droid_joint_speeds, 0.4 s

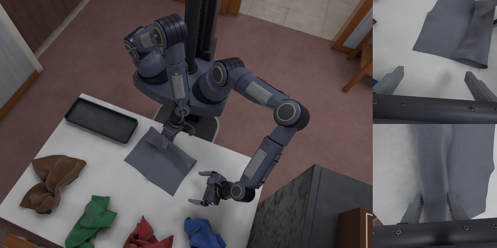R joints -65 61 -16 116 -62 24 38, 353 52 831, 41 -12 -91, 87 -24 42, 43. L joints 47 55 34 84 -5 58 -110, 499 244 856, 0 -71 -71, -100 0 0, 110. Torso joints 529. Base. Camera 798 261 1940, -45 -13 -88, -36 93 5

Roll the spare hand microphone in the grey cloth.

[0.00, 0.01, -0.01, -0.01, -0.01, -0.01, 0.01, 0.70, 0.00, 0.00, 0.00, 0.00, 0.00, 0.00, 0.00, 0.00, 0.000, 0.000, 0.000, 0.000]
